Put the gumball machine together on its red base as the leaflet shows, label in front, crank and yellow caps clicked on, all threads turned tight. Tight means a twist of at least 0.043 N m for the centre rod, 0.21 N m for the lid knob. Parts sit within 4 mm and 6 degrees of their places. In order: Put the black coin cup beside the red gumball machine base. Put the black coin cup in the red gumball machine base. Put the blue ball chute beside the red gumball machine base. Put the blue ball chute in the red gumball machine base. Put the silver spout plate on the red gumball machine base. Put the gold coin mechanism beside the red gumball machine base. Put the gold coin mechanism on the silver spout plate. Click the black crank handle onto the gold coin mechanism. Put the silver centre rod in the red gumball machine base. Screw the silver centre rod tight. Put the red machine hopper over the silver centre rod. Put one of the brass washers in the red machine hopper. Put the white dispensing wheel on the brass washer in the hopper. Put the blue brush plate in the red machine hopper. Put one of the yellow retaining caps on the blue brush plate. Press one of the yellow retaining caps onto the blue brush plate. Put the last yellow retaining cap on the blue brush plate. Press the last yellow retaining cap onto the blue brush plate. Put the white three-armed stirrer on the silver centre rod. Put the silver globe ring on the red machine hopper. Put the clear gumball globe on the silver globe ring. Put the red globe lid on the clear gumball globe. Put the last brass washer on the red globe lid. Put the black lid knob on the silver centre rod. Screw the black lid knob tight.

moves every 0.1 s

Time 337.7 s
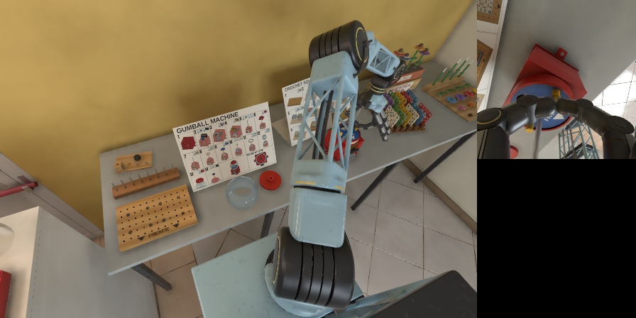C552 R637692448493599486579497438000t500488659i530625657m500508661r470624657e559575393

Ri500493506r500493506
R500501500i500493506
R500502500i500494505
R500504500i500493505r500495504
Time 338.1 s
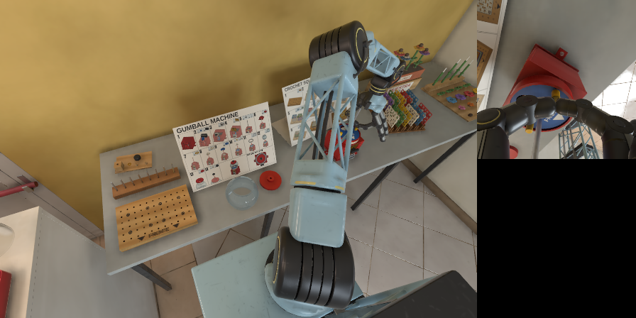C552 R637693448493599486579497438000t500488658i530617663m500508660r470618663e559575393

R500505500i500494504r500495504
R500506500
R500506500t500503499m500496498r500498501
R499506499t500504498i500496503m500493496r500498501
